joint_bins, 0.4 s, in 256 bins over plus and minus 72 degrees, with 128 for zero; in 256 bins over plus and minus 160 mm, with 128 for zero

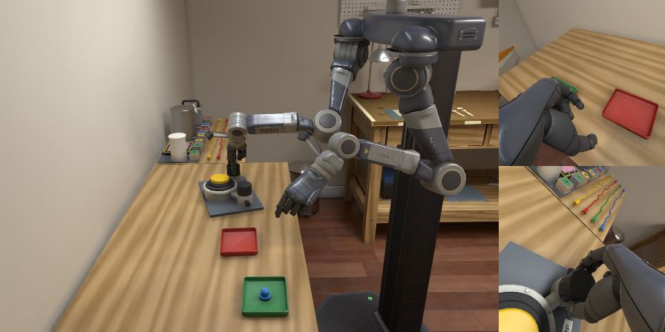R joints -47 47 70 66 -80 -81 82, 520 -228 76, 0 0 -100, 0 -100 0, 47, tips 15 15 124, 24 77 126, 6 77 126, -10 40 66, -22 39 59. L joints -38 -20 40 123 0 -64 60, 420 253 144, 33 -33 -88, -70 -71 0, 29, tips 15 -16 125, 15 -77 125, 6 -43 75, -10 -40 66, -21 -39 59. Torso joints 729. Base. Camera 629 1219 692, -11 -92 -39, -99 13 -3

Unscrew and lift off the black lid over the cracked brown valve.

111 109 135 158 164 153 62 77 129 144 125 127 122 126 128 123 126 128 128 126 129 128 126 128 128 128 128 128 128 128 76 128 128 128 128 128 128 128 128 128 128 128 128 128 128 128 128 128 128 128
